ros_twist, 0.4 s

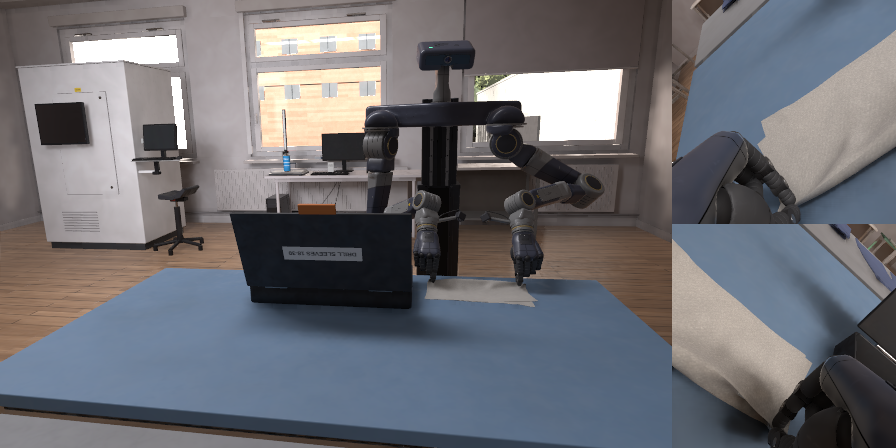R 391 -32 21, 0 1 -100, 100 1 0, 0, tips 16 41 122, 17 54 124, 6 45 63, -10 43 56, -22 42 51. L 393 213 19, 0 1 -100, -100 -1 0, 0, tips 16 -40 122, 17 -54 124, 7 -45 63, -10 -43 56, -22 -41 51. Base. Camera 1700 -75 470, -96 -18 -21, -18 98 -3

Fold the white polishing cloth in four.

right_twist: {linear: {x: 0.000, y: 0.000, z: 0.000}, angular: {x: 0.00, y: 0.00, z: 0.00}}
right_gripper: {position: 0.014}
right_thumb: {thumb_x: -0.003, thumb_y: -0.052, thumb_z: 0.011}
right_index: {index_x: -0.008, index_y: 0.049, index_z: 0.013}
right_middle: {middle_x: 0.000, middle_y: -0.003, middle_z: 0.026}
right_ring: {ring_x: 0.000, ring_y: -0.006, ring_z: 0.021}
right_little: {little_x: -0.001, little_y: -0.005, little_z: 0.014}
left_twist: {linear: {x: 0.000, y: 0.000, z: 0.000}, angular: {x: 0.00, y: 0.00, z: 0.00}}
left_gripper: {position: 0.013}
left_thumb: {thumb_x: -0.004, thumb_y: 0.049, thumb_z: 0.011}
left_index: {index_x: -0.007, index_y: -0.048, index_z: 0.011}
left_middle: {middle_x: 0.000, middle_y: 0.004, middle_z: 0.024}
left_ring: {ring_x: 0.000, ring_y: 0.005, ring_z: 0.024}
left_little: {little_x: 0.001, little_y: 0.003, little_z: 0.012}
cmd_vel: {linear: {x: 0.000, y: 0.000}, angular: {z: 0.000}}
